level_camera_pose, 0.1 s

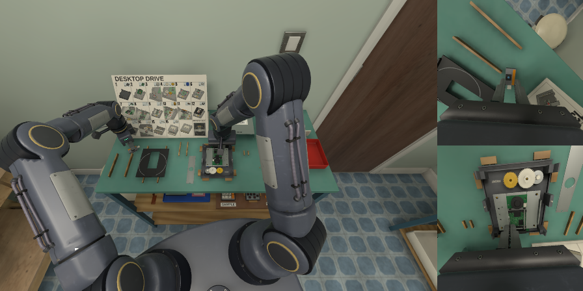R 14 666 459, 0 99 14, -100 0 -1, 2. L -410 685 488, -1 100 0, -57 0 82, 19. Base. Head -15 54. Camera 725, 0 81 58, 100 0 0
R504666365500599514400500499002 L397671372499600500443500582019 B500500500 E500500

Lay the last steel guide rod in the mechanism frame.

R503669364500599514400500500000
